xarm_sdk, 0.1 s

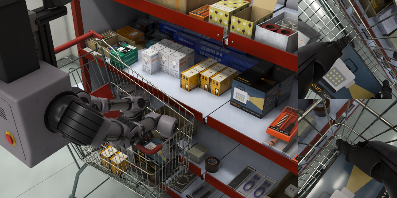R 586 -57 162, 8 67 -73, 3 -74 -67, 26, tips 69 88 86, 28 126 112, 5 133 119, -18 126 114, -41 108 98. L 586 -8 196, -1 -92 -40, -10 -40 91, 31, tips 56 -104 74, 30 -144 96, 5 -155 100, -20 -146 95, -44 -122 85. Base. Camera -452 -921 1417, 60 55 -57, 66 -75 -3
right.set_servo_cartesian([586.0, -57.0, 161.5, -137.4, -4.6, -1.8])
right.set_gripper_position(234)
right.move_thumb(68.6, 87.9, 86.2)
right.move_index(28.2, 125.9, 112.1)
right.move_middle(5.0, 132.7, 119.4)
right.move_ring(-18.0, 125.9, 114.2)
right.move_little(-41.0, 107.8, 97.8)
left.set_servo_cartesian([585.8, -8.5, 195.8, 113.6, -5.3, -2.7])
left.set_gripper_position(274)
left.move_thumb(56.2, -103.7, 74.4)
left.move_index(30.4, -144.2, 96.1)
left.move_middle(5.0, -155.2, 99.6)
left.move_ring(-20.3, -146.3, 95.3)
left.move_little(-44.3, -122.2, 85.4)
base.move(0.0, 0.0, 0.0)

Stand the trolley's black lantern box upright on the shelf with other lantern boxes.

right.set_servo_cartesian([592.9, -49.8, 178.4, -135.4, -4.2, -2.5])
right.set_gripper_position(195)
right.move_thumb(68.8, 87.7, 86.1)
right.move_index(27.2, 119.2, 115.7)
right.move_middle(5.0, 130.2, 121.0)
right.move_ring(-18.0, 122.6, 115.9)
right.move_little(-40.1, 101.5, 101.2)
left.set_servo_cartesian([591.1, -12.5, 212.7, 111.2, -4.7, -2.6])
left.set_gripper_position(252)
left.move_thumb(56.0, -104.1, 74.6)
left.move_index(30.4, -142.7, 96.5)
left.move_middle(5.0, -152.5, 102.4)
left.move_ring(-20.3, -144.2, 98.4)
left.move_little(-44.3, -122.7, 83.4)
